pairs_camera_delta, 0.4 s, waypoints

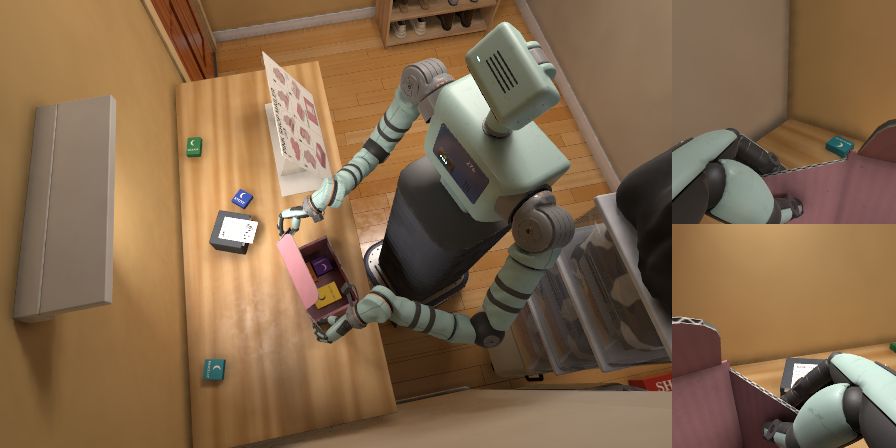R -151 38 1196, -26 88 40, -92 -35 17, 0, tips 13 34 103, 15 44 104, 3 43 105. L -50 276 1098, -63 0 77, 41 -85 34, 0, tips 11 -35 103, 19 -42 105, 4 -47 106. Base. Camera 1300, -2 -38 -93

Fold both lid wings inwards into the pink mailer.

R: position x=+17 y=+17 z=-7 rotation rx=+0.3 ry=+4.8 rz=+12.0 grip=+1 thumb thumb_x=+3 thumb_y=+17 thumb_z=-7 index index_x=+1 index_y=-13 index_z=-5 middle middle_x=+1 middle_y=-7 middle_z=-3 | L: position x=+0 y=-24 z=+11 rotation rx=-0.1 ry=-5.3 rz=-11.7 thumb thumb_x=+8 thumb_y=-17 thumb_z=-7 index index_x=-2 index_y=+12 index_z=-6 middle middle_x=+1 middle_y=+11 middle_z=-6 | base forward=+0 left=+0 turn_left=+0.0
